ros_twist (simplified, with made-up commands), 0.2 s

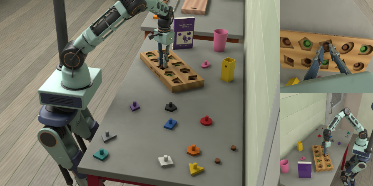R 377 370 974, 0 0 -100, -83 56 0, 21. Base. Camera 677 -1547 1949, -19 84 -52, 98 22 1

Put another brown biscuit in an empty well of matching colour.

twist: {linear: {x: 0.001, y: -0.001, z: -0.048}, angular: {x: 0.00, y: 0.00, z: -0.02}}
gripper: {position: 0.019}
cmd_vel: {linear: {x: 0.000, y: 0.000}, angular: {z: 0.00}}
